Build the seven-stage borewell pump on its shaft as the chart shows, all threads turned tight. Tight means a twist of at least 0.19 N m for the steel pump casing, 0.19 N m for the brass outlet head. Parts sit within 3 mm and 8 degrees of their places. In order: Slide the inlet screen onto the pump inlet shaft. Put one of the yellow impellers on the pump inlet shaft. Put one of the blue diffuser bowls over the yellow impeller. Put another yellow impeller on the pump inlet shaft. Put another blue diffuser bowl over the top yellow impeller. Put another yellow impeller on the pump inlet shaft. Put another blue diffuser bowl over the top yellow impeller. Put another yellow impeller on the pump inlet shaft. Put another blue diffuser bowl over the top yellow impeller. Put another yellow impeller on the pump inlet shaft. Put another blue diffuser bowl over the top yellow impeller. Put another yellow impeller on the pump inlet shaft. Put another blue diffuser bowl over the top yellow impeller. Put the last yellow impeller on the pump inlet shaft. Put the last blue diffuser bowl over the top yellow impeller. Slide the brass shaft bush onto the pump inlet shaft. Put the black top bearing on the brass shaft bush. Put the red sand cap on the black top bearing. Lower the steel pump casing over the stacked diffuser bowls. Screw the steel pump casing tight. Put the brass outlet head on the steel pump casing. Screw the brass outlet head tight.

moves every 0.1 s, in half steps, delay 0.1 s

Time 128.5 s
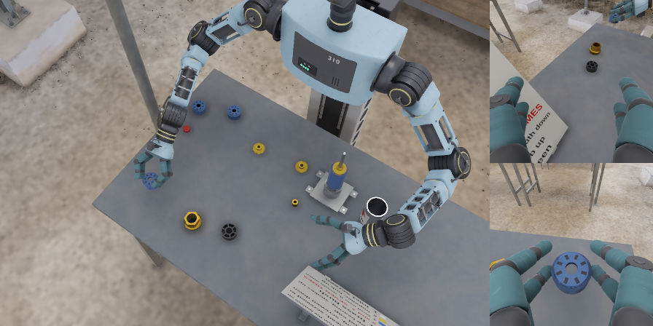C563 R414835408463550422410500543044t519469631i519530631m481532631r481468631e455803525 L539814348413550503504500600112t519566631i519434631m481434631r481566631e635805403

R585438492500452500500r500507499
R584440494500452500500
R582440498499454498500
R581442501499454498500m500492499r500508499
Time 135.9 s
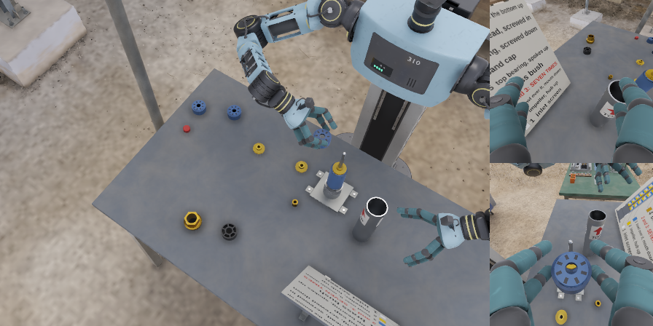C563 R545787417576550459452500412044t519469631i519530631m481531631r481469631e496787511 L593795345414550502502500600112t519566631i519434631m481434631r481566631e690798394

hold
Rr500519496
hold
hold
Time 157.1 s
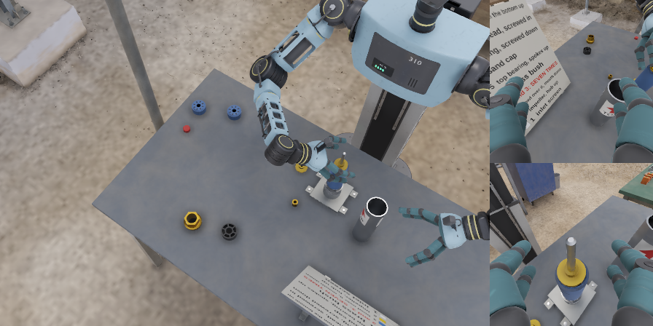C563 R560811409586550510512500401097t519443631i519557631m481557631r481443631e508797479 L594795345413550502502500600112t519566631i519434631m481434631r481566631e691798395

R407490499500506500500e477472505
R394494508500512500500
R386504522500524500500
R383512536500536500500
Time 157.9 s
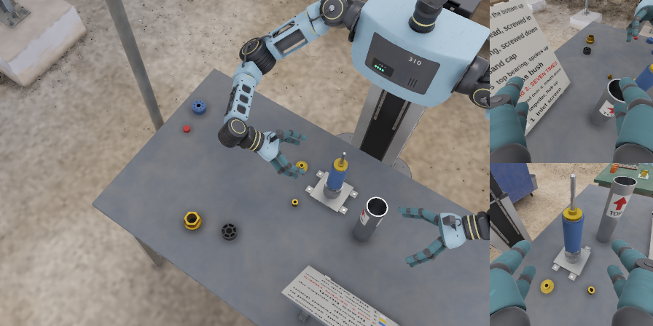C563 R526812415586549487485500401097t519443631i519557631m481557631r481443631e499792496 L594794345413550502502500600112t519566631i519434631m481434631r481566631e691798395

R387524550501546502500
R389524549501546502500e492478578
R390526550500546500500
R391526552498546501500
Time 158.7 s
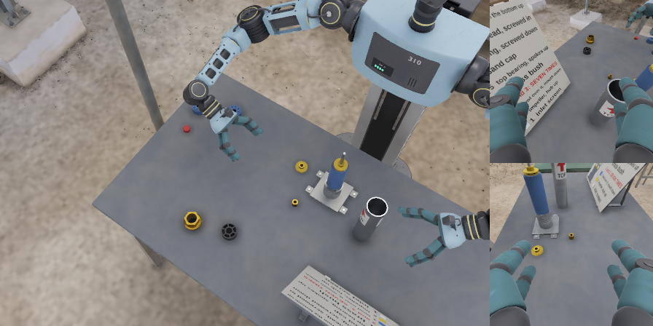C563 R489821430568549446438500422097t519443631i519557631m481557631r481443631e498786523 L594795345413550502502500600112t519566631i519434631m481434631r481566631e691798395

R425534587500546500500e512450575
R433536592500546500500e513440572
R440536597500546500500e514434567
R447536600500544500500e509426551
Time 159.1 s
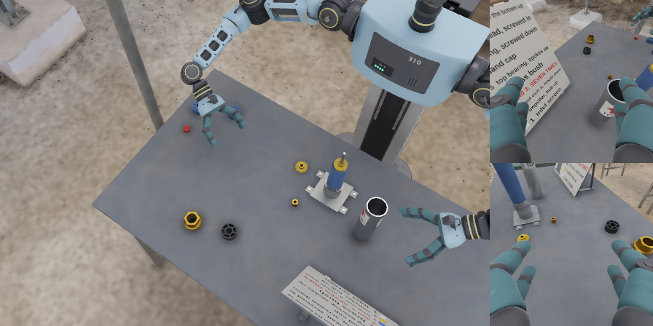C563 R472828446547549427416500446097t519443631i519557631m481557631r481443631e500778537 L594794346413550502502500600112t519566631i519434631m481434631r481566631e691798395

R458532588501536502500e506434536
R469528571503530501500e512466530
R477526557502524499500
R477524557500524500500
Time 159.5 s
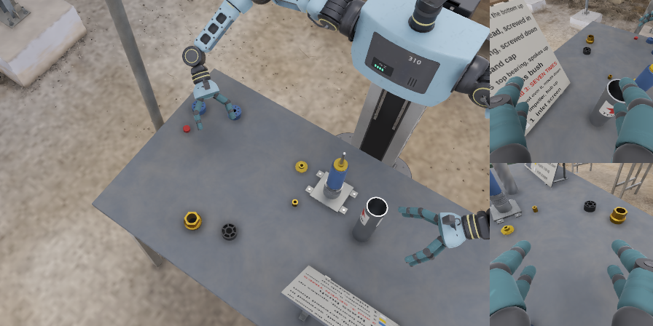C563 R463833461529550418406500467097t519443631i519557631m481557631r481443631e502768544 L594794346413550502502500600112t519566631i519434631m481434631r481566631e690798395

R468526572500530500500e553554547
R459532592500538500500e567570550
R451538606500544500500e575578545
R449542610500548500500e572576532
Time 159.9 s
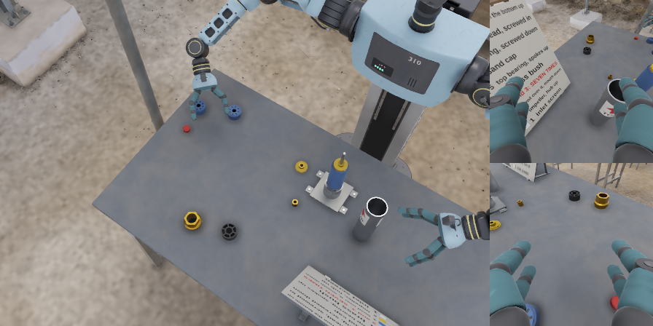C563 R458837470517550415402500480097t519443631i519557631m481557631r481443631e510776552 L594795345413550502502500600112t519566631i519434631m481434631r481566631e690798394

R450544605500546500500e566572518
R454548595500544500500
R465552565500532500500
R477554531500520500500
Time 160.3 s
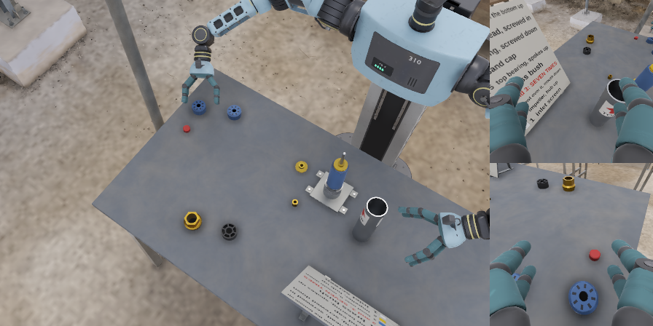C563 R448845491491549414401500511097t519443631i519557631m481557631r481443631e521788556 L594794346414550502502500600112t519566631i519434631m481434631r481566631e690798394

R491540508
R497522499501504502500
hold
R503500501
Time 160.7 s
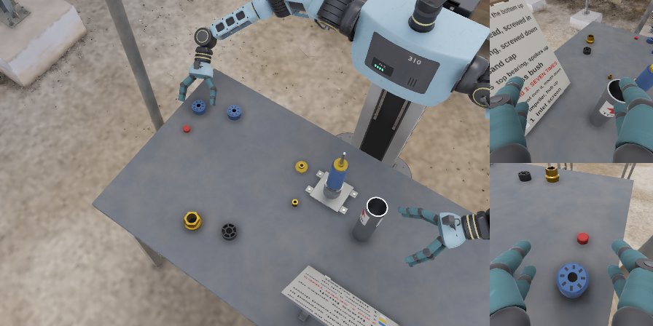C563 R444852495484549415402500519097t519443631i519557631m481557631r481443631e522792554 L594795346414550502502500600112t519566631i519434631m481434631r481566631e690798394

hold
Rt500504500i500497500m500497500r500503500
R500510500t500512500i500488500m500488500r500511500
R499526503t500512500r500511500
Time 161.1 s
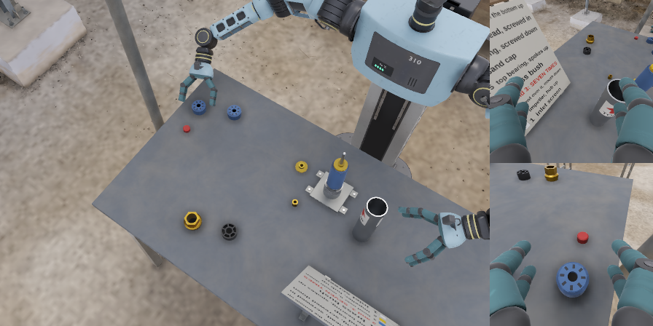C563 R445853495483550415402500520097t519444631i519557631m481557631r481444631e522793554 L594794346414550502502500600112t519566631i519434631m481434631r481566631e690798394

R499536503t500512500i500489500m500489500r500511500
R500536504502500499500t500512500i500489500m500489500r500511500
R501530502t500512500i500489500m500489500r500511500
R501524502t500511500i500489500m500489500r500511500
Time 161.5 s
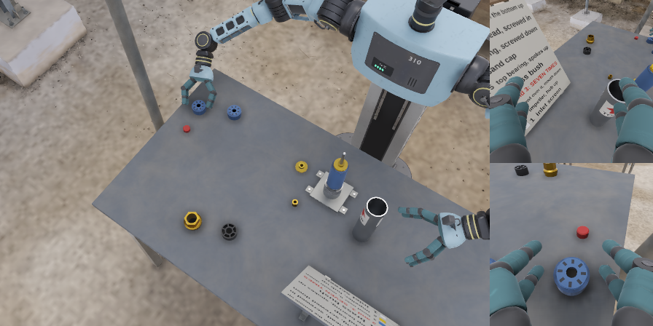C563 R444858495483550415402500520069t519458631i519544631m481544631r481456631e521796551 L594795345414550502502500600112t519566631i519434631m481434631r481566631e690798394

R503514501t500505500i500490500m500490500r500510500
R501506502t500504500i500495500m500495500r500505500
Rt500501500i500499500m500499500r500501500
Rt500503499i500497499m500497499r500503499
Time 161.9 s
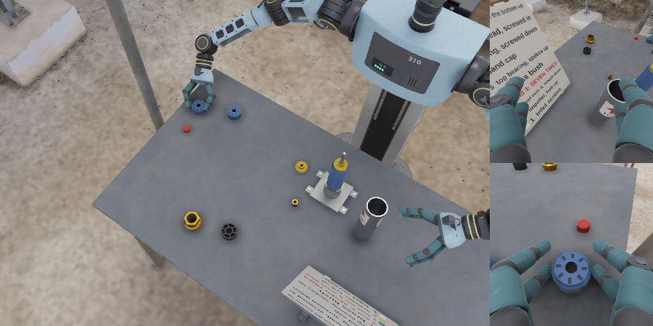C563 R444861495483550415402500520049t519468631i519533631m481533631r481467632e520797549 L594794346414550502502500600112t519566631i519434631m481434631r481566631e690798394

hold
Rt500503499m500496499r500504499
R503492501t500499500i500499500m500498500r500502500
R503484501r500503500
R503468501t500498501m500497500
R505452497r500504500e506470529
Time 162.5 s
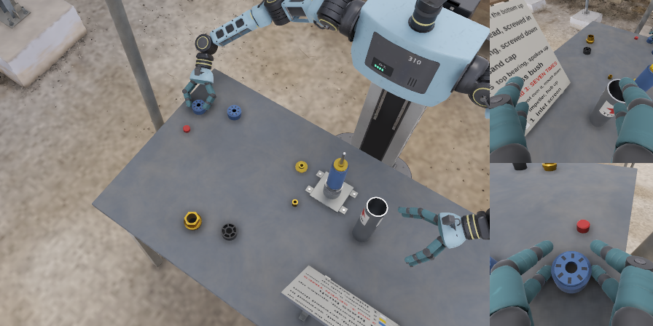C563 R444861495483550415402500520044t519470630i519531631m481533631r481467631e521797549 L594794346414550502502500600112t519566631i519434631m481434631r481566631e690798394

R528450477500492500500m500496500e511468533
R557458455498482501500m500496500r500504500e516472533
R583470436498474501500m500495500r500504500e518480529
R597476425498470501500r500505500e517484523
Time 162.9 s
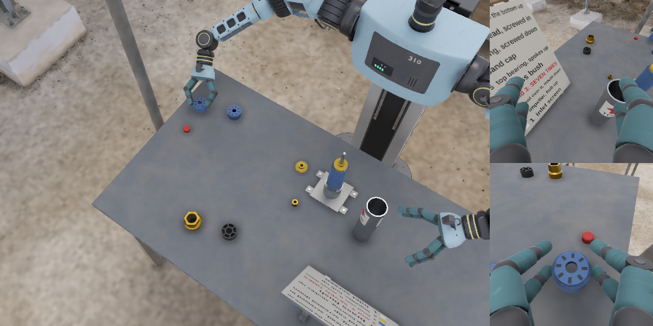C563 R448853492486551415401500516045t519469631i519531631m481533631r481468631e522792555 L594794346414550502502500600112t519566631i519434631m481434631r481566631e690798395

R602482419499468498500r500505499e510486515
R606482417499466498500m500495499r500506499e504488510
R606484417499466498500m500494499e498490504
R606484417500466500500e491490501
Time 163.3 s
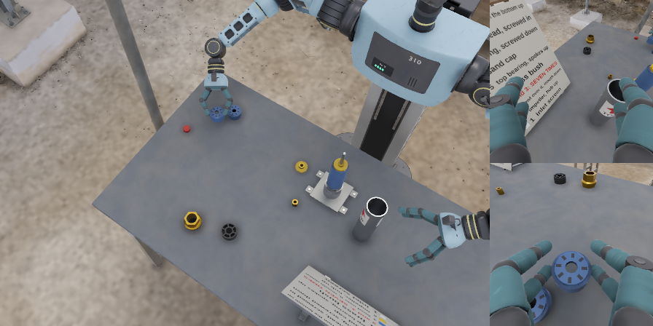C563 R465850478502550414400500498045t519469631i519531631m481532632r481468631e525789558 L594795345414550502502500600112t519566631i519434631m481434631r481566631e690798394

R606484417498466501500r500506499e485490495
R606484417498466501500m500493499e477490491
R606482417499466498500r500507499
R604484418499466498500
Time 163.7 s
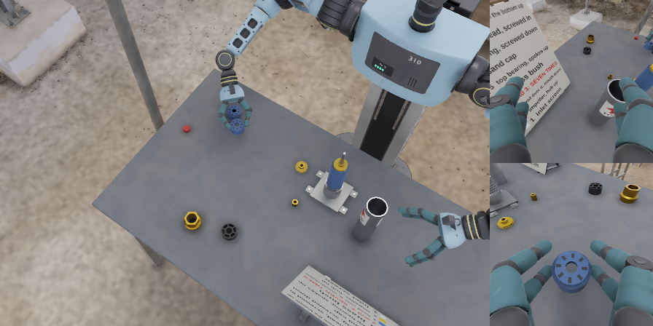C563 R483847463518550416402500479045t519469631i519531631m481532631r481468631e523787558 L594794345414550502502500600112t519566631i519434631m481434631r481566631e690798394

R604480418500464500500
R601474417500464500500m500492499e448488462
R598462419500462500500r500508498e442486454
R594450424500460500500e444488448
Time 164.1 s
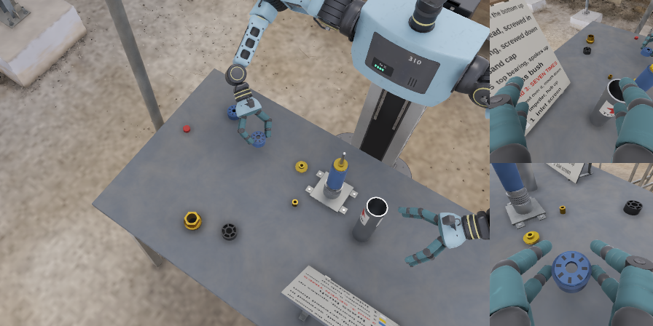C563 R499845450533550420408500462045t519469631i519531631m481532631r481468631e516785553 L594794345414550502502500600112t519566631i519434631m481434631r481566631e690798394

R588434430500458500500
R582422434500458500500m500491498
R573408440500456500500r500508499
R566398444498456501500r500509499
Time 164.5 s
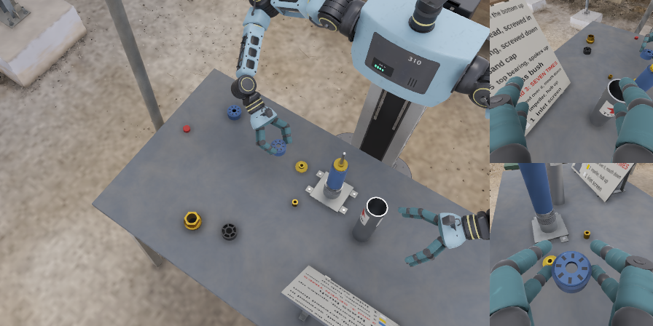C563 R518834436553550432421501439045t519469631i519531631m481532631r481468631e507784544 L594795345414550502502500600112t519566631i519434631m481434631r481566631e690798394

R561392447498456501500
R560388448500456500500
R558388449500456500500m500491499
R558388449500456500500r500510499
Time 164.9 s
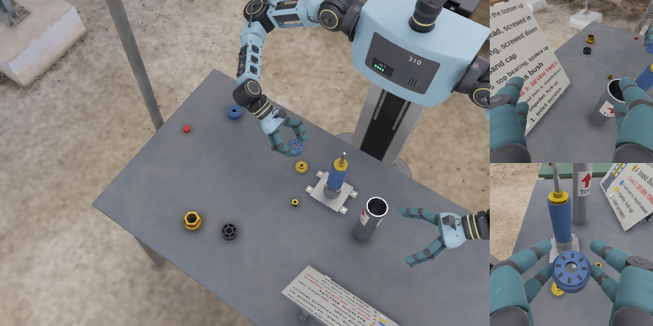C563 R529816426569550448439500420045t519469631i519531631m481531631r481468631e502790531 L594794345414550502502500600112t519566631i519434631m481434631r481566631e690798394

R558388449500456500500
R559390451499456498500m500490498r500511498
R552404458497462499500
R542424469498470501500
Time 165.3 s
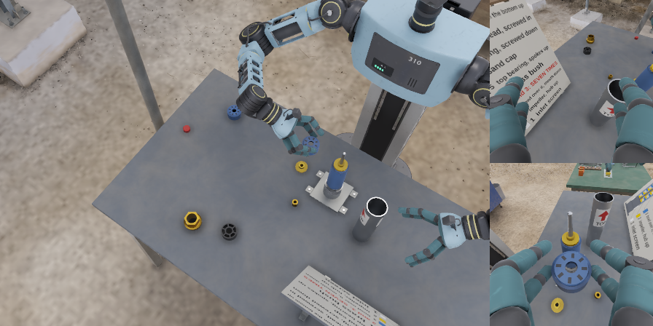C563 R539797418580550468463501407045t519469631i519531631m481532631r481468631e499794508 L594795345414550502502500600112t519566631i519434631m481434631r481566631e691798395

R526452481500482500500r500511498
Rm500489498
R503492501
Rr500512498
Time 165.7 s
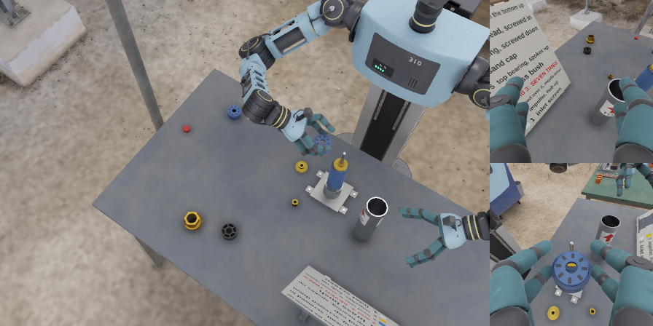C563 R545787413584551480476501403045t519469631i519531631m481532631r481468631e499792494 L594795345413550502502500600112t519566631i519434631m481434631r481566631e691798395

R499498503
Rm500488498
hold
R516500499
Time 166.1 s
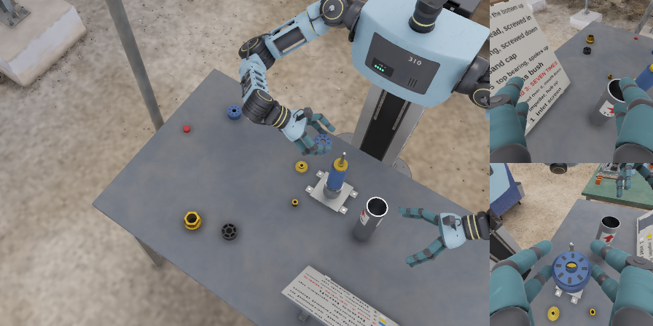C563 R545787413584550480476501403045t519469631i519531631m481532631r481468631e499792494 L594795345413550502502500600112t519566631i519434631m481434631r481566631e691798395

R535500495
R553500490497500499500
R561500488m500487498r500513497
R565502487
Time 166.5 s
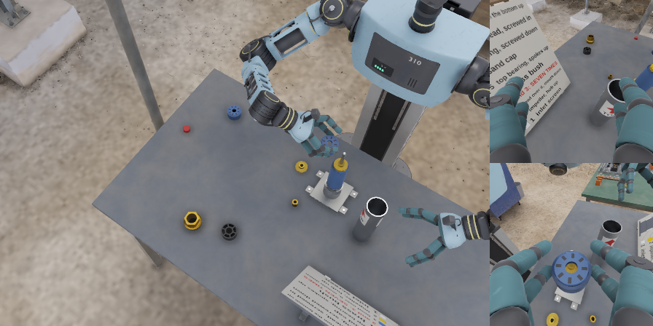C563 R551787412584550479476500403045t519469631i519531631m481532631r481468631e500792492 L594795345413550502502500600112t519566631i519434631m481434631r481566631e691798395

R564504488
R547516492
R528530496m500486498
R512542500
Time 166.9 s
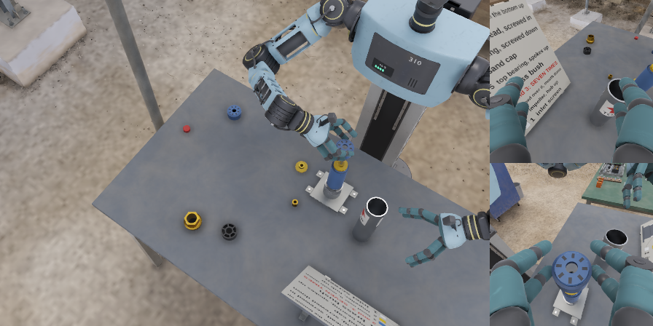C563 R561789409584550479476500403045t519469631i519531631m481532631r481469631e502795489 L595795345413550502502500600112t519566631i519434631m481434631r481566631e691798395

R504548502
R499554503m500486497r500513497
R499560503
R500568504m500485497r500514497
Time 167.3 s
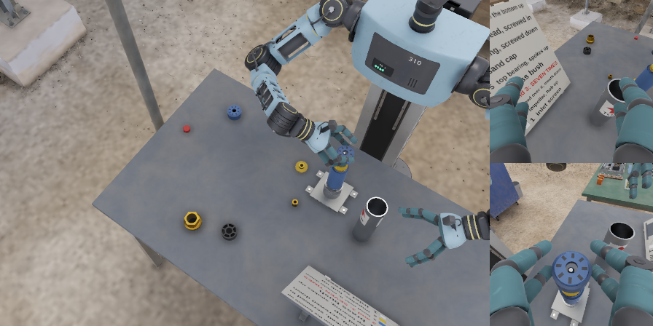C563 R562798409584550479476500403045t519469631i519531631m481532631r481469631e504798491 L594795345413550502502500600112t519566631i519434631m481434631r481566631e691798395

R500574504
R500562504
R499544503
R499524503
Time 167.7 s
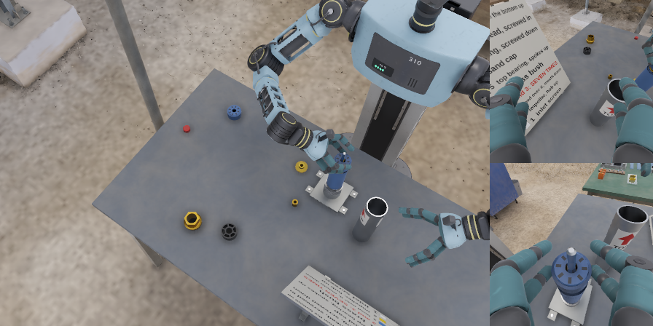C563 R562809409584550479476500403045t519469631i519531631m481531631r481469631e506802494 L594795345413550502502500600112t519566631i519434631m481434631r481566631e691798395

hold
Rr500515498
Rm500485496
R499500503m500484496
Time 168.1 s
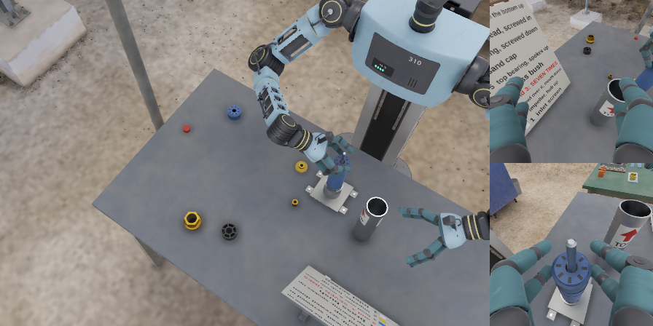C563 R562811409584550479476500403045t519469631i519531631m481531631r481469631e507802495 L594795345413550502502500600112t519566631i519434631m481434631r481566631e691798395

Rr500515497
Rr500516497
hold
Rt500490500i500511500m500496499r500505499
Rm500498499r500503499
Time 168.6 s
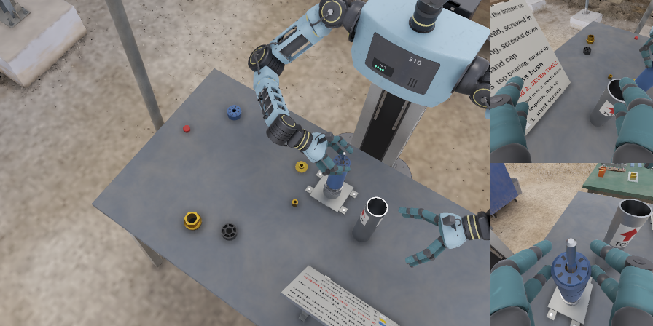C563 R562811409584550479476500403045t519469631i519531631m481531631r481468631e507802495 L594795345413550502502500600112t519566631i519434631m481434631r481566631e691798395

Rm500499499r500501499
Rm500500499r500500499
Rm500502500r500499499
Rm500503500r500497500
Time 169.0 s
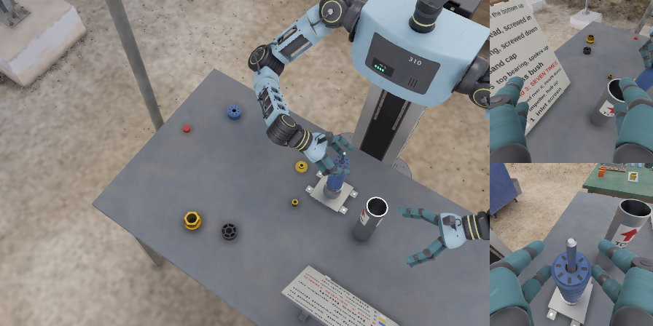C563 R562811409584550479476500403065t519460631i519541631m481533630r481467631e507802495 L594795345413550502502500600112t519566631i519434631m481434631r481566631e691798395

Rm500504501r500496500
Rm500506501r500494501
Rm500506500r500494500
Rm500505500
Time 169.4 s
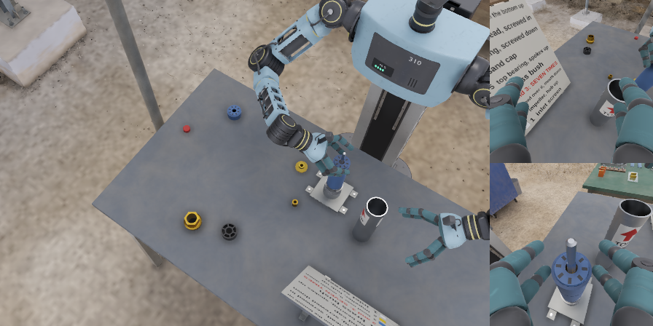C563 R562811409584550479476500403065t519459631i519541631m481535631r481465631e507802495 L594795345413550502502500600112t519566631i519434631m481434631r481566631e691798395

R498498504r500497500
R492498505
R473494510
R446492515e482482516
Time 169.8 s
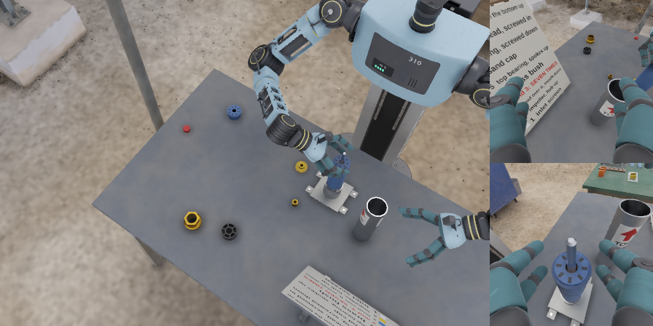C563 R561811409584550479476500403065t519459631i519541631m481541631r481459631e506802495 L594795345413550502502500600112t519566631i519434631m481434631r481566631e691798395

R420494522500498500500
R403502526500494500500
R398524529500486500500
R396552530500476500500
